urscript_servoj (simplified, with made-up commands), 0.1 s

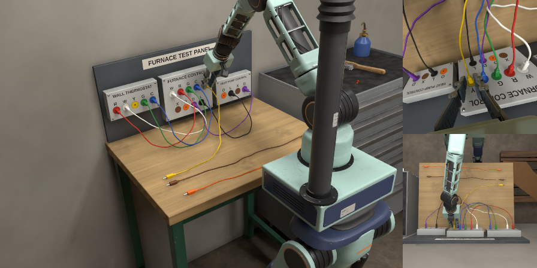R joints -5 37 -15 93 37 19 -36, 722 -47 167, 57 1 -82, -1 100 0, 21. Torso joints 407. Base. Camera -622 742 785, 77 -42 -48, -51 -86 -6
servoj([-0.0926, 0.6520, -0.2585, 1.6153, 0.6424, 0.3397, -0.6283])
rq_move(216)
set_torso([0.407])
set_base([0.000, 0.000, 0.0000])

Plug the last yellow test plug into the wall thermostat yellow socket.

servoj([-0.0945, 0.6439, -0.2605, 1.6227, 0.6403, 0.3410, -0.6276])
